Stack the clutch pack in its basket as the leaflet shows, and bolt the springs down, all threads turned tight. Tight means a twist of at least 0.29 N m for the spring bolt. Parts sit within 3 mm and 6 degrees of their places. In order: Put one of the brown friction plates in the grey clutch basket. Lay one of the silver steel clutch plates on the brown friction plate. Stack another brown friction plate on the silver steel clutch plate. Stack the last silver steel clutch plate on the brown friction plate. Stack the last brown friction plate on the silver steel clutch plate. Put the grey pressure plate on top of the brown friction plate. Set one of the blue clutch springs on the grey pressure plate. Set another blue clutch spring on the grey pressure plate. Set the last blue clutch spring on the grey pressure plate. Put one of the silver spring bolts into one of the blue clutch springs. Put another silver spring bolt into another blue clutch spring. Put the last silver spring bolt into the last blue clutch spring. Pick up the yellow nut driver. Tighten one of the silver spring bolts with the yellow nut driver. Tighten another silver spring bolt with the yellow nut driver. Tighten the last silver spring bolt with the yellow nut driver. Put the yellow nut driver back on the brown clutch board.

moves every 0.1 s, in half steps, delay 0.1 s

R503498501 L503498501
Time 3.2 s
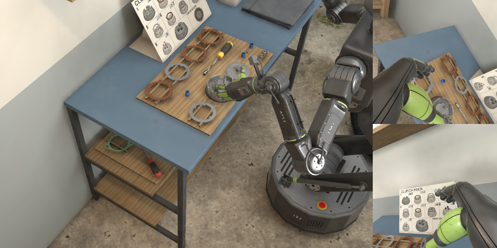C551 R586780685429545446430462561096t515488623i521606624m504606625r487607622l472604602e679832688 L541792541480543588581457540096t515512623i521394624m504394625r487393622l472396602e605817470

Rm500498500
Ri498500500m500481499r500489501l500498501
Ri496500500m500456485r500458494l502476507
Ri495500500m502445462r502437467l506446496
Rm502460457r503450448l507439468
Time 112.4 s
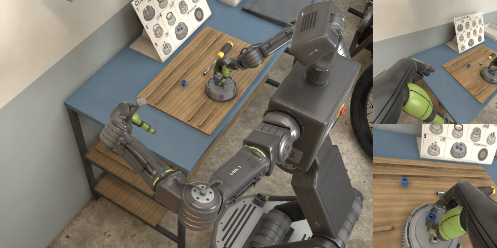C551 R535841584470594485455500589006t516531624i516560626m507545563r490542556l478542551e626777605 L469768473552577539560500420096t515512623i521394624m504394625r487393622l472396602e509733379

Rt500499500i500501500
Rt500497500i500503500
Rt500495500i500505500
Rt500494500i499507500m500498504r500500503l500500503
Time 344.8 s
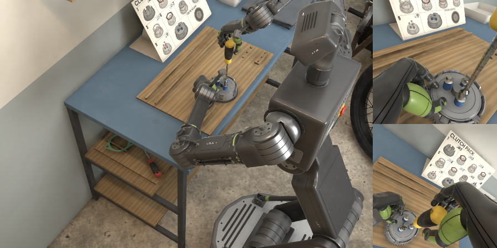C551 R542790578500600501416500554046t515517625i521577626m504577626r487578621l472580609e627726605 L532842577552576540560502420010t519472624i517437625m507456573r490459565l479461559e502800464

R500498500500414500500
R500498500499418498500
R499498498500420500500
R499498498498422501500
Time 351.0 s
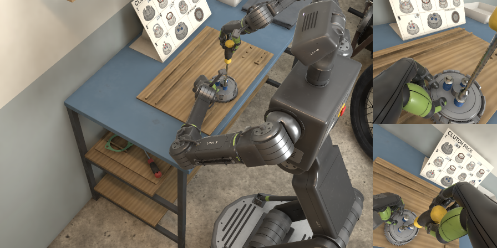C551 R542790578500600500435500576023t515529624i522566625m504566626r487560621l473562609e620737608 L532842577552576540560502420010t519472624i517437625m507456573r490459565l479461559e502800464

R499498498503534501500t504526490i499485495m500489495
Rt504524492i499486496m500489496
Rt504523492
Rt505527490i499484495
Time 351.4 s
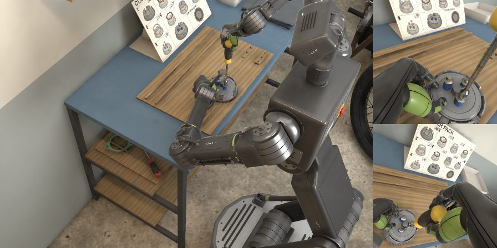C551 R542790578499600501455499589022t515529624i521566625m504566626r487560621l473562609e610734607 L532842577552576540560502420010t519472624i517437625m507456573r490459565l479461559e502800464

R497498499497526499500t505531488i499482494m501487495
R497500499497568499500e431464477
R497500497500568500500t505532488i499481494m501486495r500498500l500498500e433452472
R499498498502534499500
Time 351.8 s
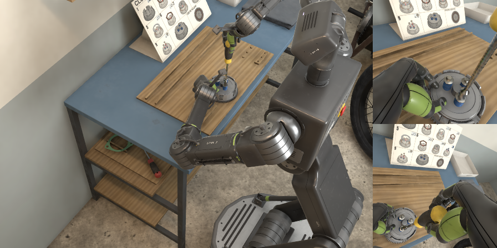C551 R542790578500600500487500599022t514529624i522566625m504566626r487560621l473562609e600728603 L532842577552576540560502420010t519472624i517437625m507456573r490459565l479461559e502800464

hold
R504498499500502500500
hold
R499500498t507532487m500485494
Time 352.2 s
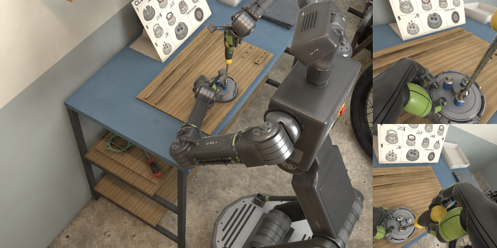C551 R542790578500600500491500600022t514529624i522566625m504566626r487558621l473560609e599727603 L532842577552576540560502420010t519472624i517437625m507456573r490459565l479461559e502800464

hold
R499500498500526500500e480474486
R500500500500568500500e452436459
R500500500500568500500e453438455
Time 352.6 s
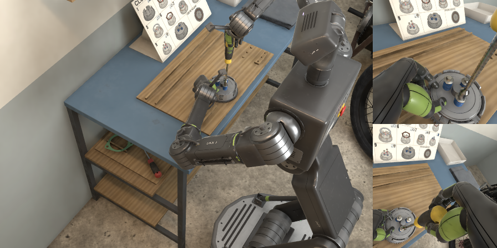C551 R542790578500600500514500599022t514529624i522565625m504566626r487558621l473560609e594721599 L532842577552576540560502420010t519472624i517437625m507456573r490459565l479461559e502800464

R499500498500534500500
R502500499500510500500
hold
Rt509532486
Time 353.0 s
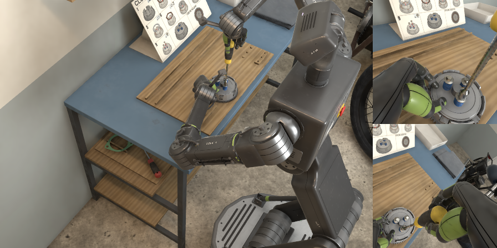C551 R542790578500600501529499596022t514529624i522565625m504566626r487558621l473560609e592717596 L532842577552576540560502420010t519472624i517437625m507456573r490459565l479461559e502800464

hold
hold
hold
hold
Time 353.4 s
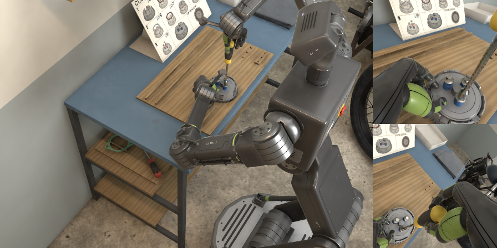C551 R542790578500600501529499596022t515529624i522566626m504566626r487558621l473560609e591717596 L532842577552576540560502420010t519472624i517437625m507456573r490459565l479461559e502800464

hold
R500500500500532500500e484484484
R500500500500558500500e473478476
R499500498500544500500
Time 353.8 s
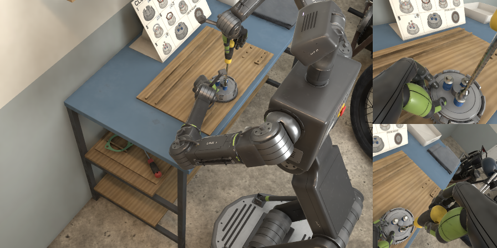C551 R542790578500600501548499587022t515529624i522566626m504566626r487558621l473560609e588715593 L532842577552576540560502420010t519471624i517437625m507456573r490459565l479461559e502800464

hold
hold
hold
Rt507532487i498481493
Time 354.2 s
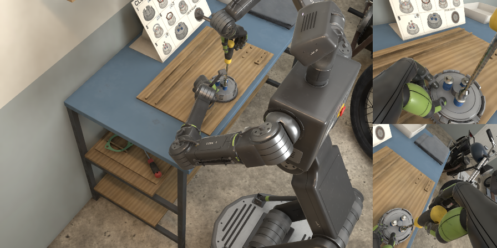C551 R542790578500600501554499584022t515529624i522566626m504566626r487558621l473560609e588715592 L532842577552576540560502420010t519471624i517437625m507456573r490459565l479461559e502800464

hold
R499500498500496500500
R499500498500488500500
R502500499500486500500
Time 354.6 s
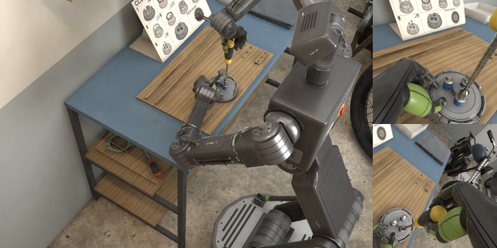C551 R542790578500600501551499586022t516529624i522566626m504565626r487558621l473560609e588715593 L532842577552576540560502420010t519472624i517437625m507456573r490459565l479461559e502800464

hold
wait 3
Rt502517495i499490497m500493498
Rt499500500i500499500m500499500
Rt500498500i500502500m500502500r500502500l500502500
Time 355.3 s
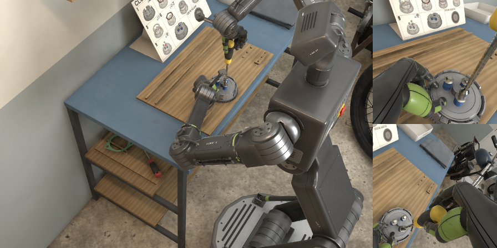C551 R542790578500600501548499588023t517528624i522566626m503565626r487558621l473560609e588715593 L532842577552576540560502420010t519472624i517437625m507456573r490459565l479461559e502800464

Rt501497500i500504500m500504500r500505500l500505500
Rt500495500i500507500m500507500r500509500l500509500
R499498498t499495500r500510500l500510500
Rt498498500i499501500m501502500r500508500l500508500
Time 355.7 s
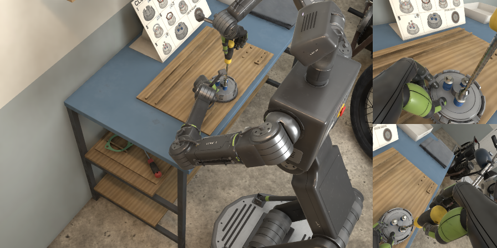C551 R542790578500600501548499588031t517524624i522570626m503569626r487563621l472566609e588715593 L532842577552576540560502420010t519472624i517437625m507456573r490459565l479461559e502800464

Ri499498500m501499499
Rt499501500
hold
R500498500500476500500t500494500i500506500m500506500r500507500l500507500
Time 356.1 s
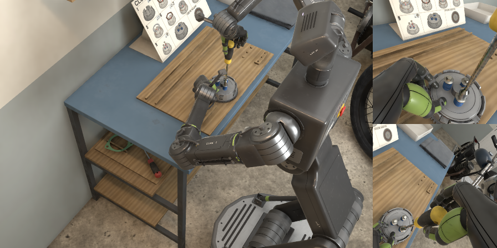C551 R542790578500600501548499588034t515522624i521571626m504571625r487571621l472573609e588715593 L532842577552576540560502420010t519472624i517437625m507456573r490459565l479461559e502800464

R502498499500434500500
R504498499500408500500l500505500e561496524
R503498497500400500500
R501498497500398500500
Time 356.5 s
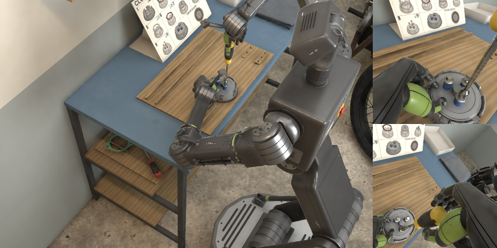C551 R542790578500600500499500600045t515517624i521577626m504577625r487578621l472580609e600715597 L532842577552576540560502420010t519472624i517437625m507456573r490459565l479461559e502800464

R501500497502396499500e603530535
R501498497502396499500
R503498497500398500500
R502498499500402500500e607556516
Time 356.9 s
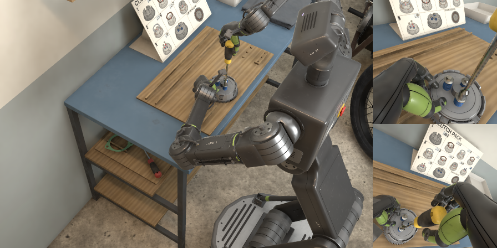C551 R542790578500600501437500577046t515516624i521577626m504577625r487578621l472580609e617720603 L532842577552576540560502420010t519472624i517437625m507456573r490459565l479461559e502800464

R502498499500408500500
R499498498500414500500
R499498498500420500500
R499498498500422500500
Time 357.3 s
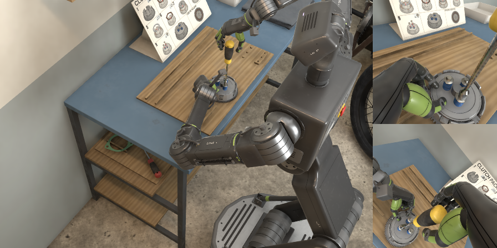C551 R543790577500600501401500512046t515516624i521577626m504577625r487578621l472580609e637733605 L532842577552576540560502420010t519472624i517437625m507456573r490459565l479461559e502800464

R500498500500422500500e506536506
R500498500500422500500e491546511
R500500500499422498500t500503500i500497500m500497500r500497500l500497500e475542513
R499500498499416498500t500506500m500499500
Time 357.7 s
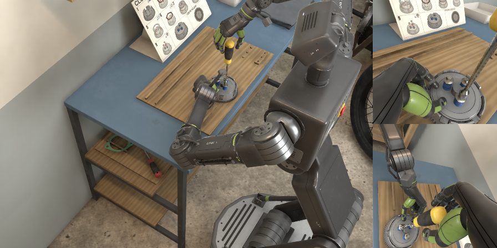C551 R543790577500600501408500462046t515516624i521577626m504577625r487578621l472580609e637739606 L532842577552576540560502420010t519472624i517437625m507456573r490459565l479461559e502800464

R501500496500408500500t500502500m500498500
R501498496501430502500
R499498498500470500500
R501498497500494500500
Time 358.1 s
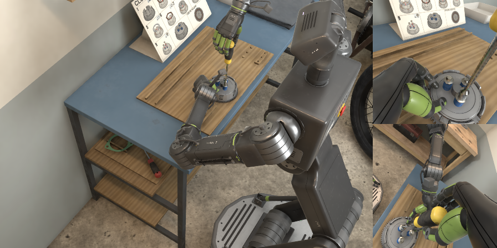C551 R543790577499600500447500415040t515519624i521574626m504575625r487575621l472577609e627742608 L532842577552576540560501420010t519472624i517437625m507456573r490459565l479461559e502800464

R501498497
hold
Rt500502500i500496500m500498500r500498500l500497500
Rt500504500i500494500m500495500r500495500l500495500
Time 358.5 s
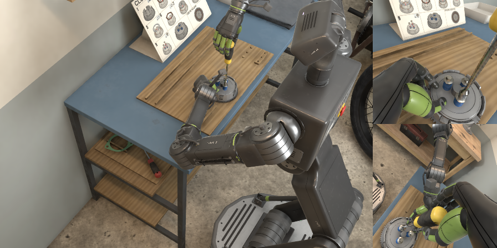C551 R543790577499600500447500415040t515519624i521574626m504574625r487575621l472577609e627742608 L532842577552576540560502420010t519472624i517437625m507456573r490459565l479461559e502800464

Rt500504500i500494500l500495500
Rt500504500i500493500m500495500r500495500l500495500
Rt500504500i500494500m500495500r500495500l500495500
Rt500504500i500493500m500495500r500495500l500495500
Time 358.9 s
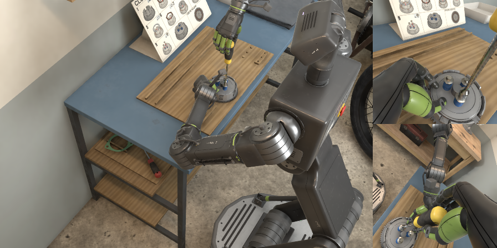C551 R543790577499600500447500415029t515523624i521566626m504568625r487569621l472571609e627742608 L532842577552576540560502420010t519472624i517437625m507456573r490459565l479461559e502800464

Rt500499500i500498499m500495500r500495500l500495500
Rt500499500i500499499m500495500r500495500l500495500
Rm500495500r500495500l500495500
Rt500511498i500494499m500499499r500494500l500495500
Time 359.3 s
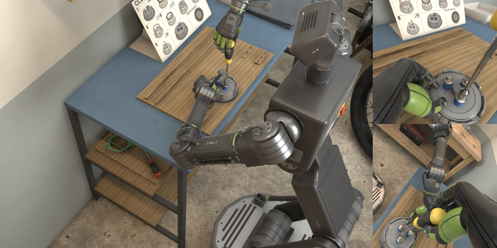C551 R543790577499600500447500415026t515522625i521564625m504563626r487563622l472564609e627742608 L532842577552576540560502420010t519472624i517437625m507456573r490459565l479461559e502800464

Rt502525494i500488497m500497498
Rt503535487i499483494m500493496
Rt503534487i499481493m500490496
R499498498500528500500t504533487i499478492m500488495r500498500l501498500
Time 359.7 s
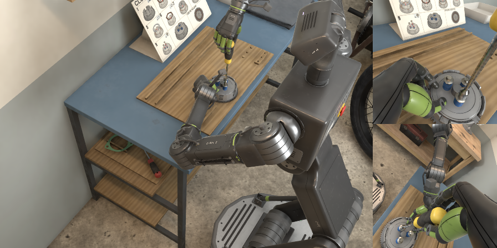C551 R543790577499600500447500415022t515527624i521564626m504564626r487558622l472560609e627742608 L532842577552576540560502420010t519472624i517437625m507456573r490459565l479461559e502800464

R499498498500568500500
R501498497500566500500m501487495
R501498497501534502500t508533487i497481492
hold
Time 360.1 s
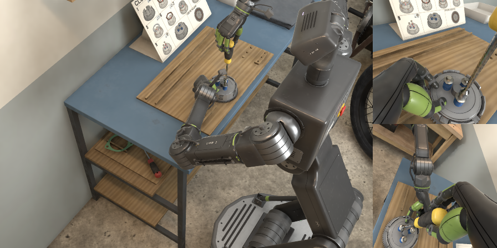C551 R543790577500600500420500440021t509527624i523560625m505566626r487556622l473558609e634742607 L532842577552576540560502420010t519471624i517437625m507456573r490459565l479461559e502800464

Rt512534487i497482493
hold
R501498497499488498500t513534487
R501498497499470498500
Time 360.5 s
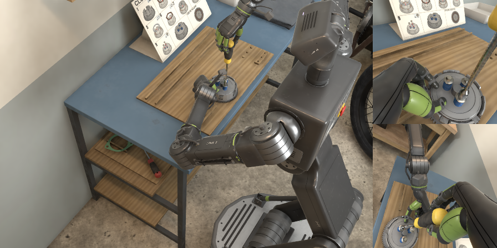C551 R543790577499600501419500441022t510527624i522561626m505565626r487556622l473558609e634742607 L532842577552576540560502420010t519472624i517437625m507456573r490459565l479461559e502800464

R499498498500470500500
hold
hold
R501498497502500499500t508533487m500489495
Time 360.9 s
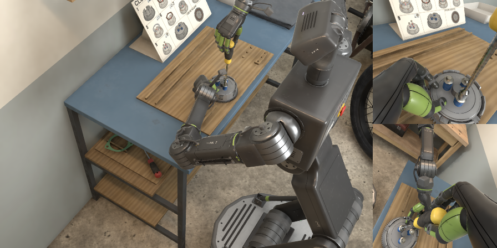C551 R543790577500600500431500428022t515526624i521562626m504564626r487556622l473558609e631743608 L532842577552576540560501420010t519472624i517437625m507456573r490459565l479461559e502800464

Rt504516496i499490497m500494498
Rt499500500i500501500m500501500
Rt500498500i500502500m500503500r500503500l500503500
Rt500496500i500504500m500504500r500505500l500505500
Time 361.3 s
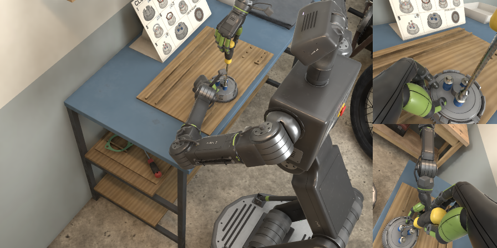C551 R543790577500600501431500428025t514524625i521564626m504565626r487556622l473558609e631743608 L532842577552576540560502420010t519472624i517437625m507456573r490459565l479461559e502800464

Rt501494499i500509499m500507499r500515500l500510500
Rt501497499m500505499l500509500
Rt501500500i500504500m500502500l500509500
Rt500502500l500506500
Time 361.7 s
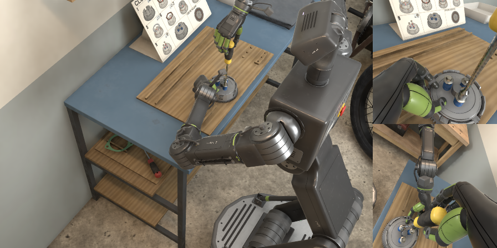C551 R543790577500600501431500428037t515520624i521572625m504572625r487570622l473569609e631743608 L532842577552576540560502420010t519472624i517437625m507456573r490459565l479461559e502800464

Rt500502500i500498500
Rt499500500i499500500m500501500r500502500l500503500
R499500498500492500500t500495501i500506500m500506500r500507500l500507500e494496500
R500500500500480500500i500506500r500506500e485494501
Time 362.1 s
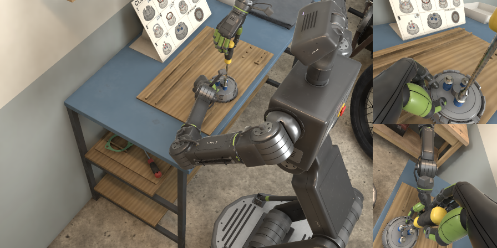C551 R543790577500600501431500428035t515521624i521572626m504572625r487572622l473574609e630742608 L532842577552576540560502420010t519472624i517437625m507456573r490459565l479461559e502800464

R500498500500472500500t500496500
R501498497500468500500t500501500i500498500m500499500r500498500l500498500
R501498497500468500500
R501498497502470499500t500502500
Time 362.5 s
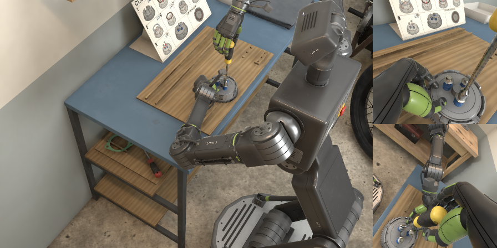C551 R543790577499600500448500415043t515518625i521576626m504576625r487576622l473578609e626742608 L532842577552576540560502420010t519472624i517437625m507456573r490459565l479461559e502800464

R499498498502478499500m500499500
R499498498500490500500
hold
hold
